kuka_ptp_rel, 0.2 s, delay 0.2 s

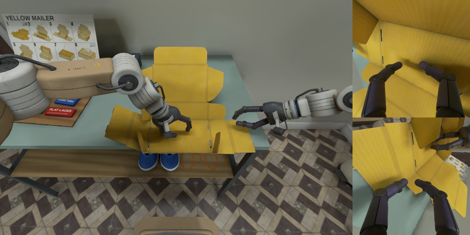R joints 66 58 -74 89 -44 22 50, 468 -232 60, 25 75 -61, 20 58 79, 15, tips 0 -16 146, 0 15 147. L joints 87 7 -97 79 -56 -1 84, 438 -17 28, 10 -42 -90, -20 88 -43, 37, tips 0 26 145, 0 -28 147. Torso joints 452. Base. Head 0 50. Camera 101 -3 517, 64 0 -77, 0 -100 0

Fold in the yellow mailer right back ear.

R: PTP_REL {A1 1.49, A2 -7.48, A3 -2.73, A4 -13.97, A5 0.01, A6 4.06, A7 -4.50}
R: GRIP(15.0)
L: PTP_REL {A1 0.01, A2 0.02, A3 0.01, A4 0.07, A5 -0.01, A6 -0.04, A7 0.04}
L: GRIP(61.6)
